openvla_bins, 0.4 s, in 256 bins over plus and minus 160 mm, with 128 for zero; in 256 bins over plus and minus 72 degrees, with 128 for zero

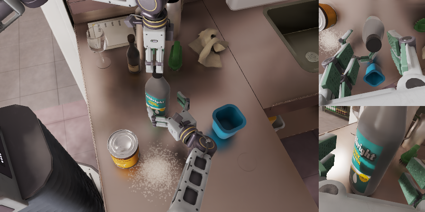R 17 -9 936, -51 -64 57, 86 -44 27, 112. L -12 -144 786, -1 50 86, 5 -86 50, 62. Camera 930, 0 -50 -86

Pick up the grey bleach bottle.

113 105 149 129 129 128 255 128 128 128 128 128 128 141
